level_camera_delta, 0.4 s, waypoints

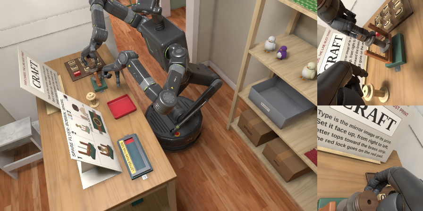R -482 859 1120, 0 100 0, -99 0 11, 35, tips 15 21 124, 24 72 125, 6 71 125, -10 40 62, -21 39 55. L -348 876 975, -28 93 -24, 82 10 -56, 72, tips 15 12 123, 15 -106 124, 6 -44 74, -10 -40 66, -21 -39 60. Base. Camera 1852, -6 75 66, 100 8 0

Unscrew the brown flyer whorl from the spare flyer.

R498500500500397500486t501513497i498492499m500495499r500501496l500500497 L499500500500500500499t500500500i500500500m500500499r500500500l501500500 B500500500
